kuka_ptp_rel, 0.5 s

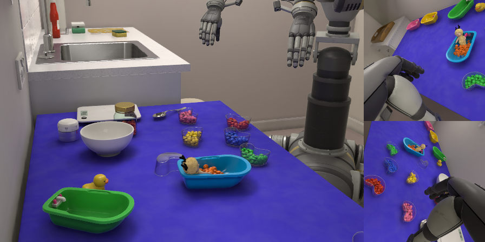R joints 40 133 -77 144 30 -13 69, 279 -413 268, 0 0 -100, 100 0 0, 81, tips 13 -10 103, 18 89 104, 3 90 105, -11 90 102, -24 88 86. L joints 89 5 -89 87 -134 85 -97, 586 -118 274, 0 0 -100, -100 0 0, 81, tips 13 10 103, 18 -89 104, 3 -89 105, -11 -90 102, -24 -88 86. Torso joints 280. Camera 1684 -51 473, -89 -31 -33, -33 95 1

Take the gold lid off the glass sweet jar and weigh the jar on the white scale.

R: PTP_REL {A1 2.43, A2 0.59, A3 -1.28, A4 0.06, A5 3.23, A6 0.36, A7 -3.92}
L: PTP_REL {A1 5.49, A2 0.29, A3 -4.31, A4 2.13, A5 3.10, A6 -1.46, A7 3.88}
SET_torso({t1 -20.9})
